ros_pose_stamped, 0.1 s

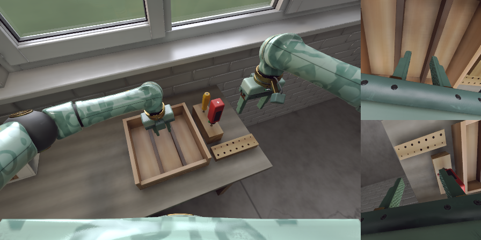R 471 -240 262, -1 0 -100, -26 96 1, 70. L 462 70 123, 1 -11 -99, 32 -94 11, 38. Base. Head 0 55. Camera 109 -1 703, 57 0 -82, 0 -100 0
right_pose: {position: {x: 0.4711, y: -0.2398, z: 0.2617}, orientation: {x: 0.133, y: -0.991, z: -0.002, w: 0.005}}
right_gripper: {position: 0.0698}
left_pose: {position: {x: 0.4615, y: 0.0695, z: 0.1228}, orientation: {x: 0.985, y: 0.163, z: -0.004, w: 0.056}}
left_gripper: {position: 0.0380}
base: {forward: 0.0000, left: 0.0000, turn_left: 0.000}
head: {pan: 0.000, tilt: 0.960}

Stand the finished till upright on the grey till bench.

right_pose: {position: {x: 0.4706, y: -0.2392, z: 0.2621}, orientation: {x: 0.133, y: -0.991, z: -0.001, w: 0.004}}
left_pose: {position: {x: 0.4461, y: 0.1241, z: 0.1561}, orientation: {x: 0.981, y: 0.154, z: -0.020, w: 0.119}}
base: {forward: 0.0000, left: -0.0001, turn_left: 0.000}
head: {pan: -0.002, tilt: 0.960}
